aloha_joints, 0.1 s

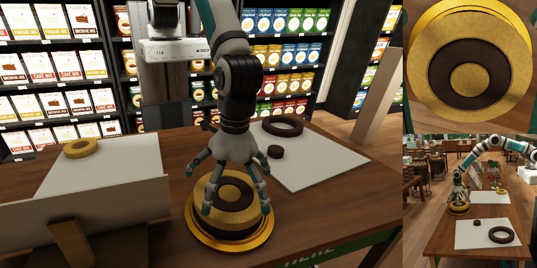R joints 1 62 73 0 45 -53, 705 -15 97, 0 0 -100, 62 78 0, 158, tips 0 -103 138, 97 -32 139, 60 83 139, -61 83 139, -98 -32 138. Torso joints 873. Base. Camera 1014 -205 431, -82 32 -48, 37 93 -1
[0.024, 1.087, 1.273, -0.001, 0.781, -0.924, 1.00, 0.000, -0.103, 0.138, 0.097, -0.032, 0.139, 0.060, 0.083, 0.139, -0.061, 0.083, 0.139, -0.098, -0.032, 0.138, 0.873, 0.000, 0.000, 0.000]

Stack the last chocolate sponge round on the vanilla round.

[0.014, 1.067, 1.294, -0.001, 0.780, -0.914, 1.00, 0.000, -0.096, 0.143, 0.092, -0.030, 0.143, 0.057, 0.079, 0.143, -0.057, 0.078, 0.143, -0.093, -0.030, 0.142, 0.873, 0.000, 0.000, 0.000]
